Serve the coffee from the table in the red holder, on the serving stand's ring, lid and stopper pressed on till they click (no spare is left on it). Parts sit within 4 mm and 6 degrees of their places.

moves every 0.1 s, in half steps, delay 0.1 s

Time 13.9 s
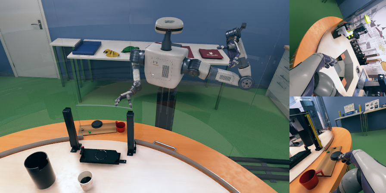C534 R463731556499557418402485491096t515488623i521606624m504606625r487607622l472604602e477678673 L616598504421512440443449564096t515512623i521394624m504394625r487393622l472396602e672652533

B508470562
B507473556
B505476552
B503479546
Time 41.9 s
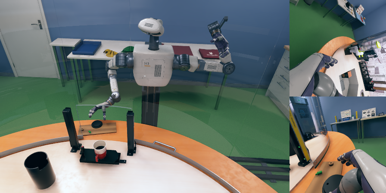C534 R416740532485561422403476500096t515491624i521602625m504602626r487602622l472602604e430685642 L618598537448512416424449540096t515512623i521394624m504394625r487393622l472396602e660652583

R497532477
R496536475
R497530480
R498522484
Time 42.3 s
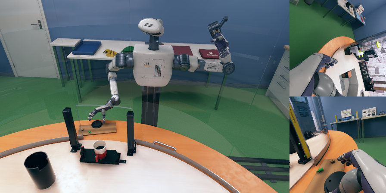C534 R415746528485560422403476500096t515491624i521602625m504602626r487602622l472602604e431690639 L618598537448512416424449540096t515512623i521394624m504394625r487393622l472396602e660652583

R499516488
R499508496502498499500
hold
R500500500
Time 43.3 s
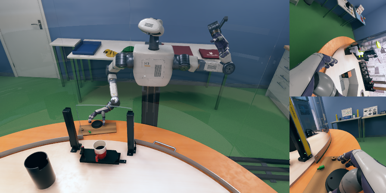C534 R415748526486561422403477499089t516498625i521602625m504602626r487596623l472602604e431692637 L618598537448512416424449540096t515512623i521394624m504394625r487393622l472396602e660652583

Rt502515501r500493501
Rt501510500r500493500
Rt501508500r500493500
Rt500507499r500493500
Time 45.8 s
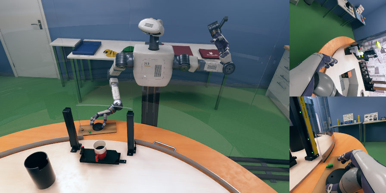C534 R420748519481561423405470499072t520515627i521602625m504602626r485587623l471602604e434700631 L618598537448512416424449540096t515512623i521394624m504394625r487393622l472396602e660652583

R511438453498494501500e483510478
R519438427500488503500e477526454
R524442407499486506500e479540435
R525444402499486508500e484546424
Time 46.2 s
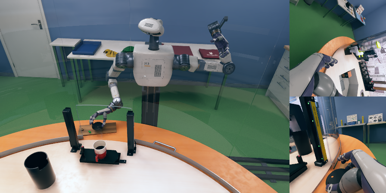C534 R423737508485560422405469494072t520515627i521602625m504602626r484587623l471602604e432702627 L618598537448512416424449540096t515512623i521394624m504394625r487393622l472396602e660652583

R523442403499488511500e489546417
R523438406500490513500e494546411
R523436406501498517500e510550396
R522440404502506519500e528554379
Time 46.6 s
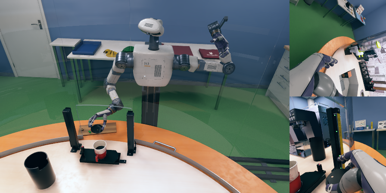C534 R428725489486559420409461487072t520515627i521602625m504602626r484587623l471602604e429712611 L618598537448512416424449540096t515512623i521394624m504394625r487393622l472396602e660652583

R522442399504514522500e543552367
R523448396504514522500e548540361
R525454396503504513500e535522376
R528466402501490502500e516508401
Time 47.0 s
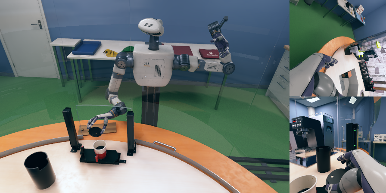C534 R432714468471558424415449493072t520515627i521602625m504602626r484587623l471602604e437722585 L618598537448512416424449540096t515512623i521394624m504394625r487393622l472396602e660652583

R525478422500476490500e493496439
R521492446496468482500e475492474
R518502461496466478500e464488496
R515506468497466477500
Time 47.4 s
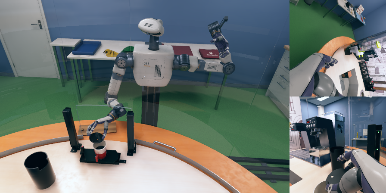C534 R437710453488559420413454480072t520515627i521602625m504602626r484587623l471602604e437722570 L618598537448512416424449540096t515512623i521394624m504394625r487393622l472396602e660652583

R515514470497466477500
R513518472497468480500
R509516483499480486500
R503506495499492493500
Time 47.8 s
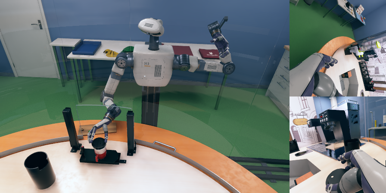C534 R441713447514557419414466461072t520515627i521602625m504602626r484587623l471602604e429719570 L618598537448512416424449540096t515512623i521394624m504394625r487393622l472396602e660652583

hold
hold
hold
R500506500507500502500
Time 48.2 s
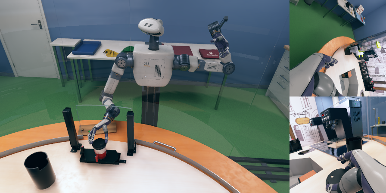C534 R441713447516557419414468460072t520515627i521602625m504602626r484587623l471602604e428719570 L618598537448512416424449540096t515512623i521394624m504394625r487393622l472396602e660652583

R502512499514500505500
R502516499512500503500
R502516499
R500512500
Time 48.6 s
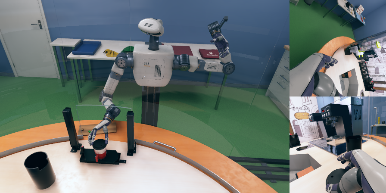C534 R442716447515563423415469458072t520515627i521602625m504602626r484587623l471602604e427718569 L618598537448512416424449540096t515512623i521394624m504394625r487393622l472396602e660652583

R500510500
hold
hold
hold
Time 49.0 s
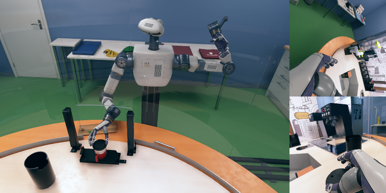C534 R442717447515562423415469458071t521516627i521602625m504602626r485587623l471602604e428719569 L618598537448512416424449540096t515512623i521394624m504394625r487393622l472396602e660652583

R499514498e496498501
R500524500
R500532500
R499538498t495503500
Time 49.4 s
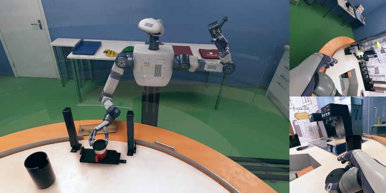C534 R442717447515562423415468458069t523518626i521602625m504602626r486588623l471602604e427718570 L618598537448512416424449540096t515512623i521394624m504394625r487393622l472396602e660652583

R498542497t494500500
R498544494t495501500
R498542494r498493500
R498538494
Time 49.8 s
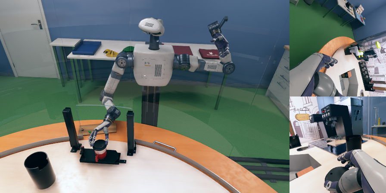C534 R442718448515561422415467458066t528521626i521602625m504602626r488590622l471602604e428719571 L619598538448512416424449540096t515512623i521394624m504394625r487393622l472396602e660652583

R498526491
R498512491
R497500492
R498492494
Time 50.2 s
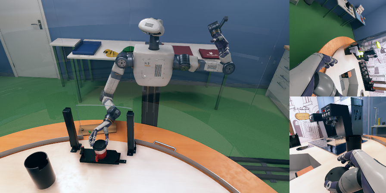C534 R442718447515562423415468458067t527520626i521602625m504602626r487590622l471602604e428719570 L618598537448512416424449540096t515512623i521394624m504394625r487393622l472396602e660653583

R499494496503500498500t495502500
Rt497505500
R500498500
Rr500494500
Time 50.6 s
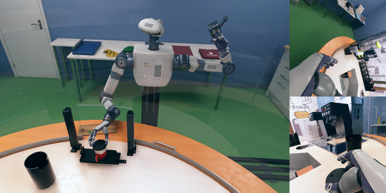C534 R442717447515563424415469458070t523517627i521602625m504602626r485588623l471602604e428719569 L618598537448512416424449540096t515512623i521394624m504394625r487393622l472396602e660652583

hold
R500500500t501500500r500507500
Rr501507500
Rr502507499
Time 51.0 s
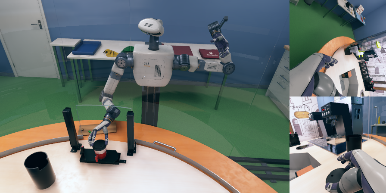C534 R442717447515563424415469458070t523518627i521602625m504602626r485590623l471602604e428718569 L618598537448512416424449540096t515512623i521394624m504394625r487393622l472396602e660652583

Rt499500500r500507499
Rt499500500r499507499
Rr499504500
Rr499503500
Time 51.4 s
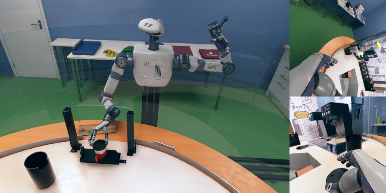C534 R442717447515563424415469458070t523517627i521602625m504602626r485600622l471602604e428718569 L618598537448512416424449540096t515512623i521394624m504394625r487393622l472396602e660652583

Rr499502500
Rr499502500
Rr499502500
Rr500502500
Rr500502500
Rr500502500
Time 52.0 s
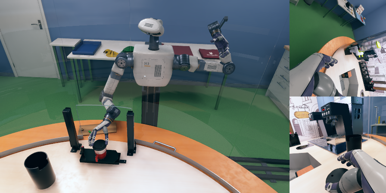C534 R442717447515563424415469458070t523517627i521602625m504602626r484604622l471602604e428718569 L618598537448512416424449540096t515512623i521394624m504394625r487393622l472396602e660652583

R500498500e494496499
R504490502496500501500r499502500e496498501
R510482503492502503500
R520488512489508511500r500503500
R526498523485514517500r502503499
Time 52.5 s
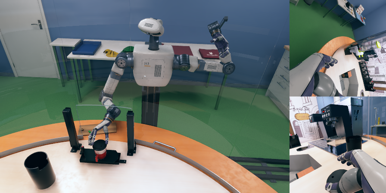C534 R442715447514561422415468459070t523517627i521602625m504602626r484606622l471602604e428718569 L618598537448512416424449540096t515512623i521394624m504394625r487393622l472396602e660652583

R517516550489512511500r503503499
R497528574493506501500e504502580
R478536588499500488500e476486600
R472538593502498483500r501500500e470476605
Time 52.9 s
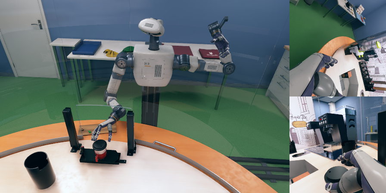C534 R445717456505556417415459468070t522517627i521602625m504602626r486609621l471602604e434721579 L619598537448512416424449540096t515512623i521394624m504394625r487393622l472396602e660652583

R479536593504502482500e483474602
R488534588505506483500e499478592
R494520558504506489500e506486559
R500508523e503494523
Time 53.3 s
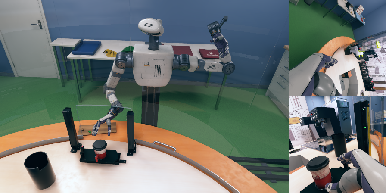C534 R440724475510557418410470468070t522517627i521602625m504602626r487610621l471602604e430717600 L618598537448512416424449540096t515512623i521394624m504394625r487393622l472396602e660652583

hold
hold
hold
R500500500
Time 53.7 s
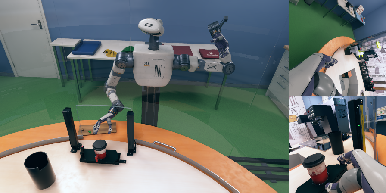C534 R440725478510557419409472469070t522517627i521602625m504602626r487610621l471602604e431716602 L618598537448512416424449540096t515512623i521394624m504394625r487393622l472396602e660652583

hold
Rt499497500i499501500m500493500r500498500
Rt497488500i497502499m500471494r500479501l501492503
Rt494478499i495503499m501449473r501447489l504464504
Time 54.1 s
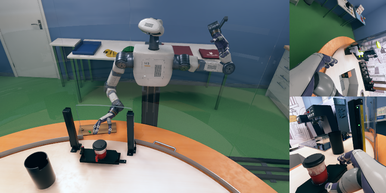C534 R440725478510557419409472469070t522517627i521602625m504601626r487609621l471602604e431716602 L618598537448512416424449540096t515512623i521394624m504394625r487393622l472396602e660652583

Rt494475496i495503498m502453456r502436459l507441483
Rt496482496i498503498m500472460r502457449l506449458
Ri498503499m501491476r501485461l502475454
Rt499496499i499501500m501498491r501498483l501496475
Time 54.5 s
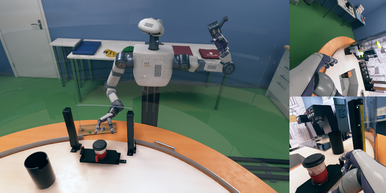C534 R440725478510557419409472469068t516492624i516604624m505545585r489542585l478542588e431716602 L618598537448512416424449540096t515512623i521394624m504394625r487393622l472396602e660652583

Ri499500500m500500495r501499494l500501491
Rm500500498
R494504505503498500500t500513502i500494502r500500498l501501497
R471514525515494503500t500517500i500488501
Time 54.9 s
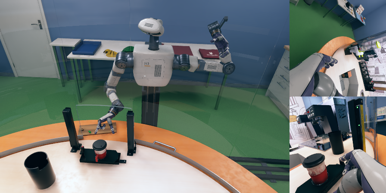C534 R440725478510557419409472469071t515488623i515603625m506544575r490540567l478539561e431716602 L618598537448512416424449540096t515512623i521394624m504394625r487393622l472396602e660652583

R446524545529490505500t500515498i500489500
R433532560538488506500t500510493i500491497e400424535
R434532565538488506500t500511487i499491488e399414530
R439532568539488508500t500510485i500488482e411408529
